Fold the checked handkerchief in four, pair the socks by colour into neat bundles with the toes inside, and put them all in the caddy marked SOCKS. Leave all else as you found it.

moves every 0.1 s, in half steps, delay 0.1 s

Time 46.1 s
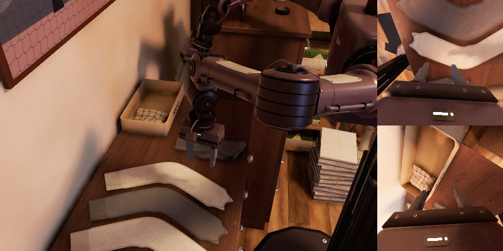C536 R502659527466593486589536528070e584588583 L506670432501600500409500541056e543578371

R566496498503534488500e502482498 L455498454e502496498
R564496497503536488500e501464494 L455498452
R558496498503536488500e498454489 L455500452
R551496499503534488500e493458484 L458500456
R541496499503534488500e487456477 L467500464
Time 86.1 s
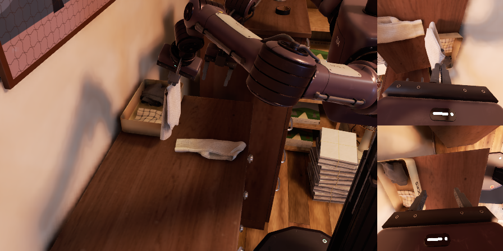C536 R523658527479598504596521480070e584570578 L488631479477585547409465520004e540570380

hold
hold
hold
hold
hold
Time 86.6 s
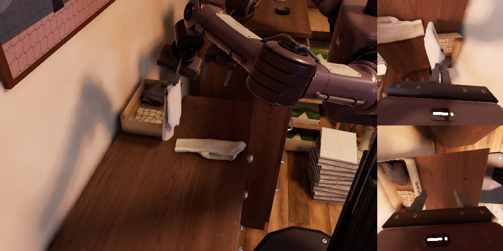C536 R523658527479598504596521480070e584570578 L488631479477585547409465520004e540570380

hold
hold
L511522498497502505500
L519546496494506509500
L530560492492506509500
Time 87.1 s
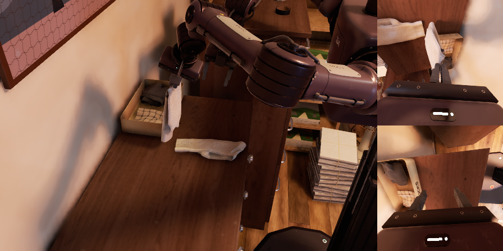C536 R523658527479598504596521480070e584570578 L490636479475586545410462523004e540572380

L539562490492506509500
L550562488492506509500
L556556487492508510500
L560554488492508510500e499510496
L560554486492506509500e498508500
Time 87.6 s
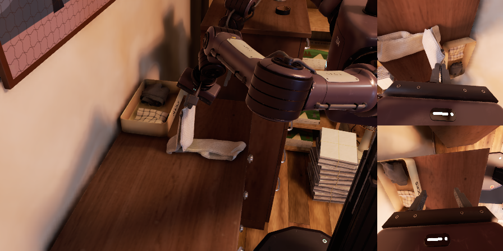C536 R523658527479598504596521480070e584570578 L503653476471587540415457531004e540576377

L560552488492506509500e496510501
L560552488492508509500
L560554486492508509500
L560554486492506509500
L560554486490506508500
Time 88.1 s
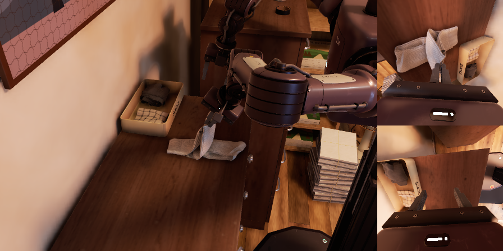C536 R523658527479598504596521480070e584570578 L517666473467587536421453539004e539579377

L560552488490508508500
L562550489492508509500e483514531
L562548489492508509500e482514535
L554538487492506510500
L545526489492506509516
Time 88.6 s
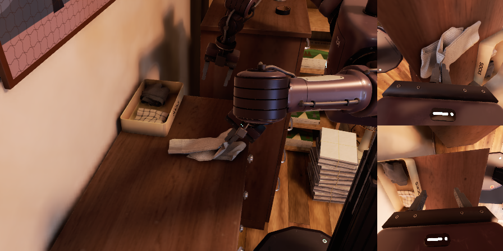C536 R523658527479598504596521480070e584570578 L535681469461587531428450549004e533585388

L528512496495504505500
hold
hold
hold
hold
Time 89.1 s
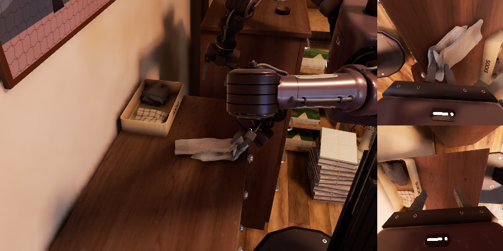C536 R523658527479598504596521480070e584570577 L538683469460587530430450551020e532586391

hold
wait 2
R501502484499500496500 L515478489500500500518
R499506467499498494500 L525454479498496498500
R496508452499496494500 L511438466496488491500
R496510444499496496500 L491434455493480486500
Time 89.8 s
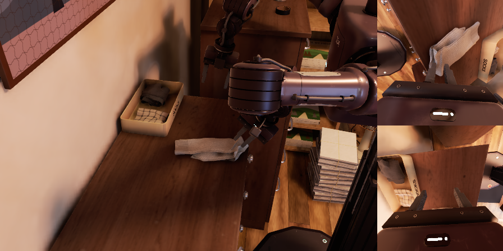C536 R523659523482598504596518480070e581570575 L541676466460587528428452550020e532583390

R495512438499496494500e457498454 L475450435493476484500e541464425
R495512436499498494500 L467470417493476484540
R496512434499498494500 L462480408493476484540
R496514434499496494500 L462484408492476482540
R495512438499496496500 L462484410492476482540
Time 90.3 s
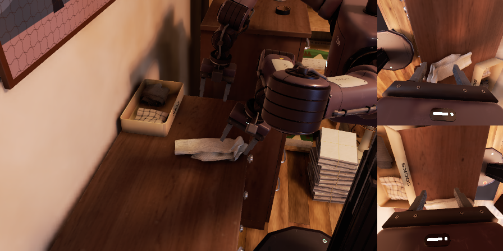C536 R521663505488599502598512483070e570570563 L532666446470594514413466535074e545577369

R496514440499498496500 L462484412491476484529e551508441
R496514440497498493500 L463482412492480488500
R495512440497496493500 L463482412495486493500
R495512438499496496500e474506439 L464484410
R497514438499498496500 L464484410498498500500
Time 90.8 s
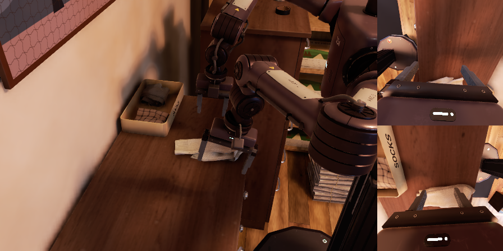C536 R519667486495600501599505487070e559574545 L520661418480598505404479520110e564584349

R496512442499498496500 L465484413
R497510446499496494500 L466484419
R497510456499496494500 L473486437
R499508467497498495500 L481490457
R501502484 L492494480
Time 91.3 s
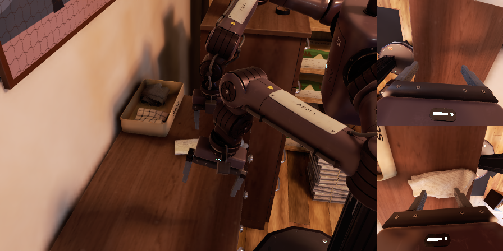C536 R517670473500600501599500489070e555577533 L512658399480598505404479520110e574590343

L501496496
R503498503500500500500
hold
hold
R502518502500494500500
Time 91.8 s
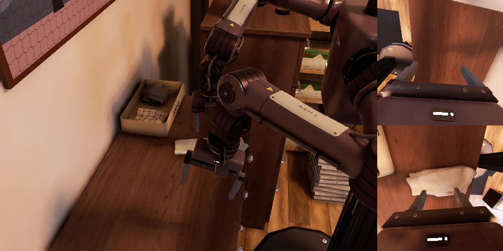C536 R517671471501600500599499489070e555577531 L511658398480598504404479520110e575591342

R502538502500490502500
R502550502500490502500
R504554501500490502500
R504554501500490500500
R504548501500492500500e494524480
